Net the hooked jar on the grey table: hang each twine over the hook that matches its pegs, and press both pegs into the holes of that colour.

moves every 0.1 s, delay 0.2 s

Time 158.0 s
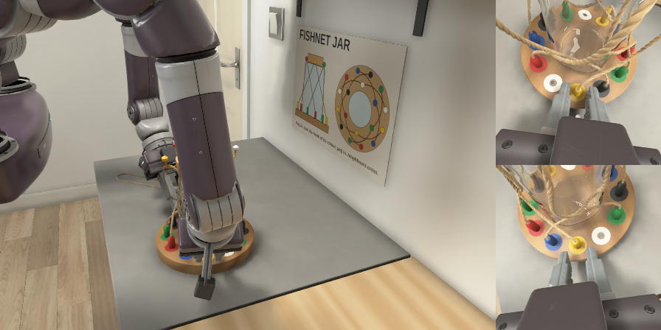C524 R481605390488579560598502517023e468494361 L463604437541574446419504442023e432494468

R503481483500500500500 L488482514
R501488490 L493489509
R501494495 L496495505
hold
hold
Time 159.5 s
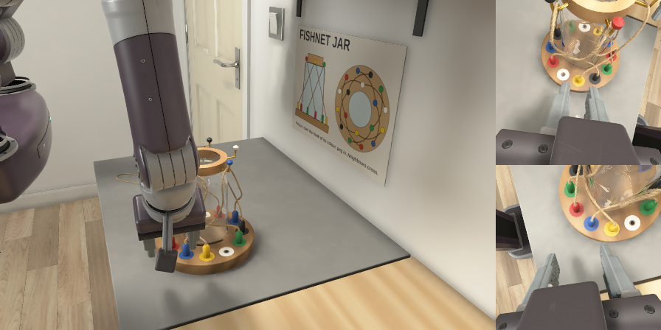C524 R459598387488591540594497534056e457477365 L461581444541573445419503442023e419474473

R462499514485490494500 L503470503
R468499515486489493500 L502472503500501499500
R476499517488488492500 L502474502501501499500
R482498520490487491500 L502475501
R488496523492487491500 L502475501
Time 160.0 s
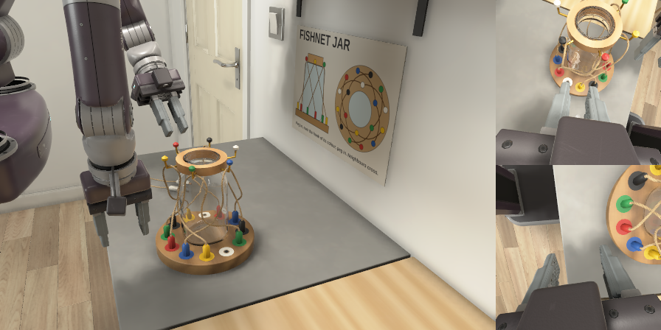C524 R443598395496599515586496551056e437472384 L462567445541573446418504443023e409462472

R492495527493487491500 L500476501
R495495531493486491500 L499475500
R497495536494486490500 L499474500500500501500
R498495543494487490500 L499470500
R500495548493488490500 L500465500
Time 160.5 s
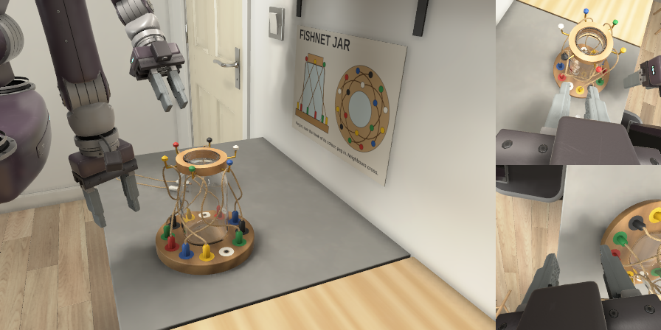C524 R439595412514599500567490574056e420471398 L463552446541574446418503442023e399455471

R502497551491489489500 L500462500499500500500
R504500553491490488500 L499461500
R506503553491490488500 L498462499
R507506551491490488500 L498463497
R508508550492489488500 L497465496
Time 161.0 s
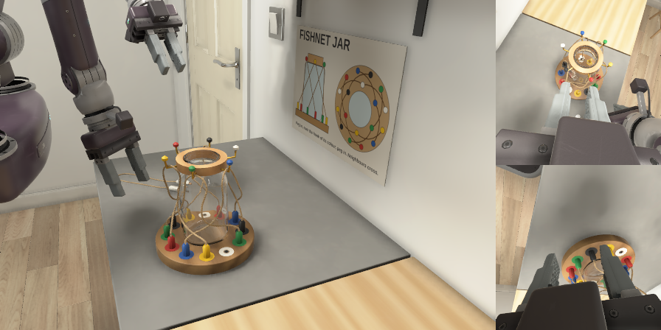C524 R441595436534593488551492586056e414475423 L462534446541573446418503442023e385449468

R510510549492488488500 L496468496
R511512549493488488500 L495470496500500499500
R511513549494487489500 L495472495
R510512547495488489500 L494476495
R509511542497489490500 L495480495
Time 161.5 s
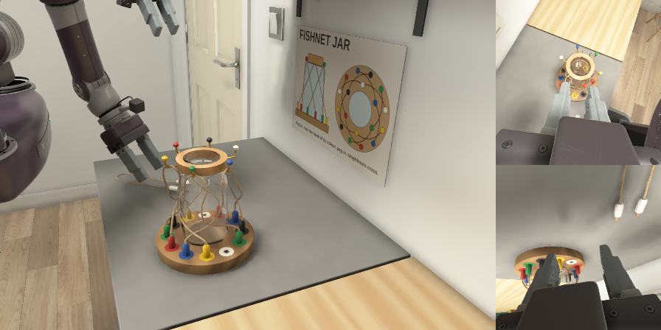C524 R445601462556581484530499595056e408492441 L460517444542573446419504442023e374446466

R507509531498491492500 L496485496
R505506520499494495500 L498491496501500500500
R503502510 L499495497
R502500503
hold
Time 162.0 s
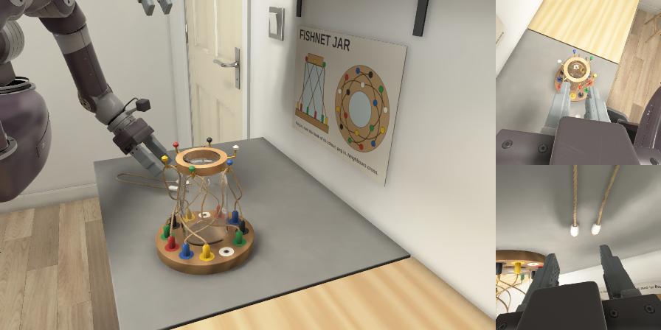C524 R448605477567573487518501598056e405503448 L458510443542574447419504442023e369446466

hold
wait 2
R501500499 L499500497
R501500498 L500500496
R501500498
L500499498
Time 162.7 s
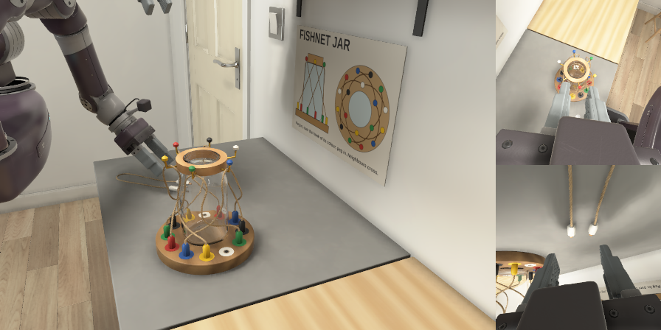C524 R448605477567573488518500598056e405503448 L458510443542574447419504442023e369446466

hold
hold
R503503497500500500472
R506509495
R508518494501500499500
R508524494
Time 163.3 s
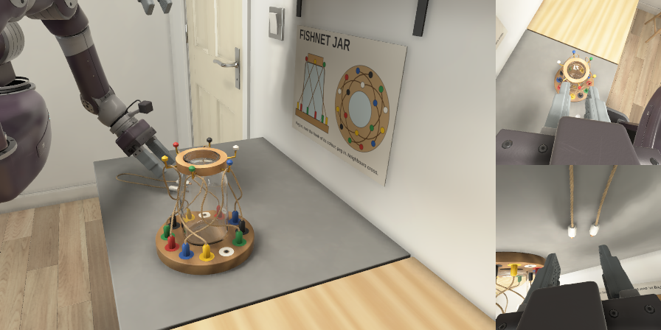C524 R450608476567573488518500598028e407505448 L459510443542574447419504442023e369446466

R505521496
R501514497
R499507499
R499502499
hold
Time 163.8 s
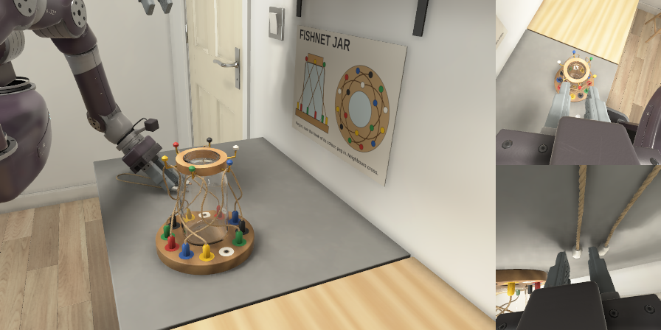C524 R452616474567573488518500598028e408513450 L459510443542574447419504442023e369446466

hold
R500500499500501500500
R500501498
R500501498
R500500499
hold
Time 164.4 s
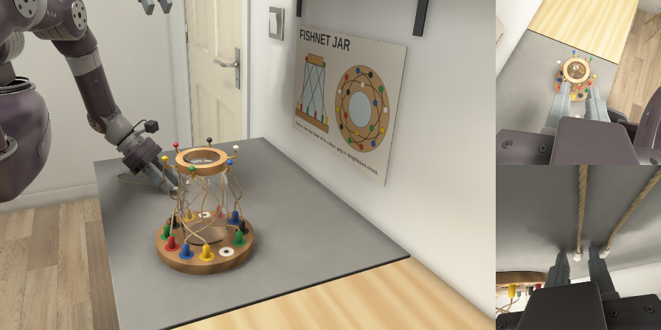C524 R452617474567573487519500598028e408513450 L459510443542574447419504442023e369446466

hold
R500499499500500501472
hold
hold
hold
hold
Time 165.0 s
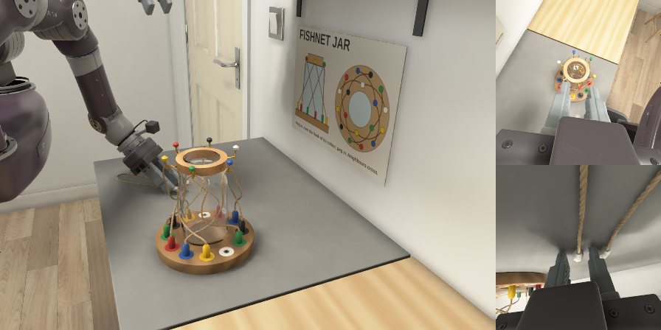C524 R452617474567573487519500598028e409513450 L459510443542574447419504442023e369446466

hold
hold
hold
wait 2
R499492499
R499485499501500500500 L500500500
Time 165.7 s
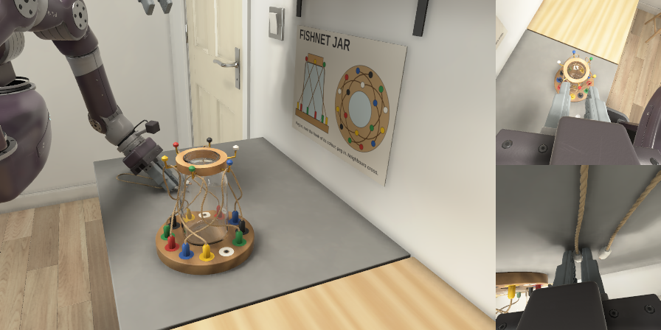C524 R452617474567573487519500598012e409513450 L459510443542574447419504442023e369446466

R495478496504502502500 L502507508501498500500
R492474494507504504500 L505515517503496500504
R489474493511505506500 L508521527504494500500
R487477491514507508500 L510526534505493500512
R488479492515508509500 L511527537506494500500
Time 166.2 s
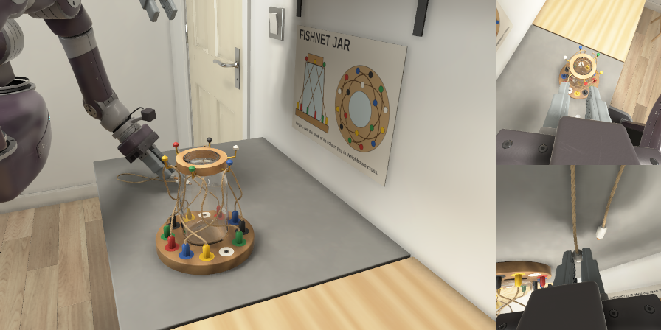C524 R449606473562578493522490597012e408499445 L461516450544575451422506438027e372446466

R490480494515507510500 L511526536506495499509
R491480496515507510500 L511525535506495499500
R493479498516508510500 L511524534506496499510
R495477500516508510500 L510522532505497499500
R496476502516507509500 L510521531505497498509
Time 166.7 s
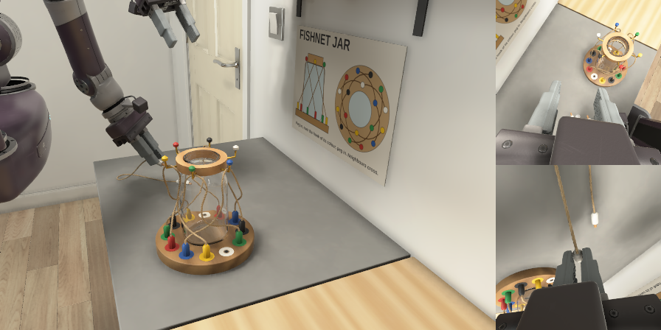C524 R444595470548587510538469587012e409483432 L467530470549579462427512432056e383448472

R497474504516507509500 L509521529505498498500
R499471506516507509500 L507522528504499499510
R501468508516506509500 L507522527503499499500
R503467508516506509500 L506523525503500499503
R504463508516506509500 L505524524
